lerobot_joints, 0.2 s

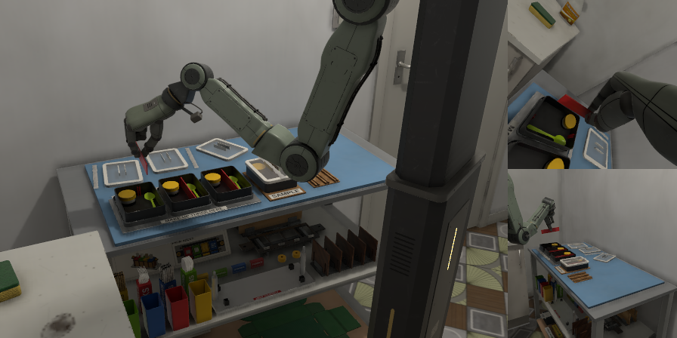R joints -11 11 113 22 -81 -45, 610 186 1016, 30 -2 -95, 54 83 15, 0, tips 19 47 148, 22 64 150, 8 54 76, -14 52 68. Torso joints 741. Base. Camera -414 986 1599, 55 -70 -45, -78 -62 1
{"j1.pos": -10.7, "j2.pos": 10.6, "j3.pos": 113.2, "j4.pos": 22.0, "j5.pos": -80.8, "j6.pos": -45.3, "grip.pos": 0, "thumb_x.pos": 19.5, "thumb_y.pos": 47.1, "thumb_z.pos": 147.7, "index_x.pos": 22.2, "index_y.pos": 64.1, "index_z.pos": 149.8, "middle_x.pos": 8.1, "middle_y.pos": 54.4, "middle_z.pos": 75.8, "ring_x.pos": -13.9, "ring_y.pos": 52.1, "ring_z.pos": 67.7, "t1.pos": 741.2, "forward.pos": 0.0, "left.pos": 0.0, "turn_left.pos": 0.0}

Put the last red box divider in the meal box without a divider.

{"j1.pos": -10.7, "j2.pos": 11.0, "j3.pos": 113.8, "j4.pos": 21.9, "j5.pos": -81.6, "j6.pos": -45.0, "grip.pos": 0, "thumb_x.pos": 20.4, "thumb_y.pos": 54.2, "thumb_z.pos": 146.0, "index_x.pos": 23.1, "index_y.pos": 56.5, "index_z.pos": 147.2, "middle_x.pos": 8.1, "middle_y.pos": 53.6, "middle_z.pos": 76.3, "ring_x.pos": -13.9, "ring_y.pos": 52.1, "ring_z.pos": 67.7, "t1.pos": 716.4, "forward.pos": 0.0, "left.pos": 0.0, "turn_left.pos": 0.0}
